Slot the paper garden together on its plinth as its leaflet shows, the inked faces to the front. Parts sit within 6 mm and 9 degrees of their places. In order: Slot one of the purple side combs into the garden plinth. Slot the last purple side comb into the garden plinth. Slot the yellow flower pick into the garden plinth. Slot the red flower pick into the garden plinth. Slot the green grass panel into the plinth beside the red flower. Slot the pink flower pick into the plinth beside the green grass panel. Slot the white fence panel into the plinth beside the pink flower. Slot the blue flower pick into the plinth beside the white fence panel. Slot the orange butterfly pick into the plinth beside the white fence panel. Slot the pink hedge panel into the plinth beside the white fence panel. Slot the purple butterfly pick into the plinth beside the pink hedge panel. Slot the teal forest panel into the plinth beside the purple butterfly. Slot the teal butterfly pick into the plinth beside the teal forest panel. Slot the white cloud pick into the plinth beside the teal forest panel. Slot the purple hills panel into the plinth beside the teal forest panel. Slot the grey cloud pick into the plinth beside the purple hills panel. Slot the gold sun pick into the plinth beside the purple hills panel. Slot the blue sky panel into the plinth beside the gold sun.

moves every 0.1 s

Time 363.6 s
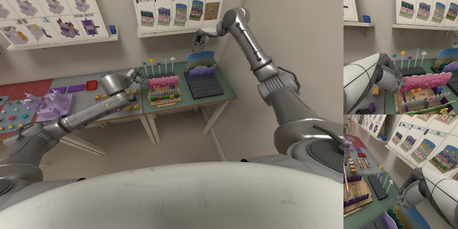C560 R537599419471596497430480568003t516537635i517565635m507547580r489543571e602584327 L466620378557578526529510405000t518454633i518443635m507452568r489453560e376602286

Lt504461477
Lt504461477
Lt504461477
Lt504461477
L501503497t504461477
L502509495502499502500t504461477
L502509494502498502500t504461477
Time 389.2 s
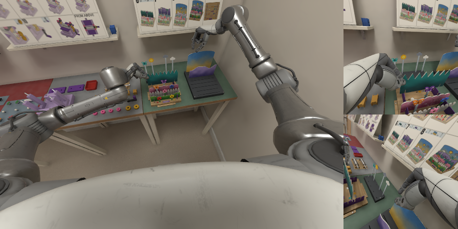C560 R537598424470595499431479569003t516536634i517565635m507547580r489543571e600582329 L465617384557578526529511405000t518453634i518442635m507451568r489454560e375594292

L499500496t505460476e498500498
Lt505460476e500499501
Lt505460476
Lt505460476
Lt505460476
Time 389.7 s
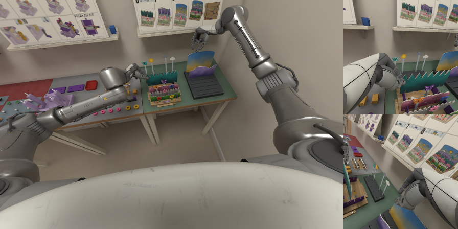C560 R537598423470595499431479569003t516536634i517565635m507547580r489543571e600582329 L465617384557578526529511405000t518453634i518442635m507451568r489454560e374594291

Lt505461476
Lt505461476
L501499499t505461476
Lt505460476
Lt505461476
Lt505461476
Lt505461476
Lt505461476
L501503498t505461476
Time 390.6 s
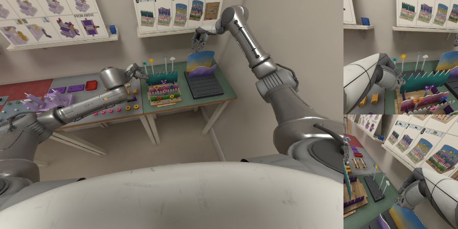C560 R537598423470595499431479569003t516536634i517565635m507547580r489543571e600582329 L465618384557578526529511405000t518453634i518442635m507451568r489454560e374594291

L501509496t505461476i509542472
L501509495499500501500t505461476
L501504496t505461477
L500500498t505461477
